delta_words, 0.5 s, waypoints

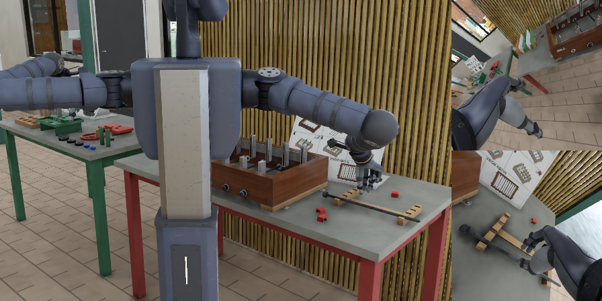R 473 598 1539, 0 100 0, 69 0 73, 18, tips 15 30 124, 24 63 125, 6 63 126, -10 40 66, -21 39 60. L -514 350 1641, 0 100 0, -33 0 -94, 96, tips 15 12 123, 21 -106 124, 4 -106 125, -13 -107 122, -28 -104 102. Base. Camera 683, 0 28 96, 100 1 0

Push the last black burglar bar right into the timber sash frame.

R left 1 down 53 tipaway 0 open 1t500500500m500500500l500500500 L right 0 B500500500
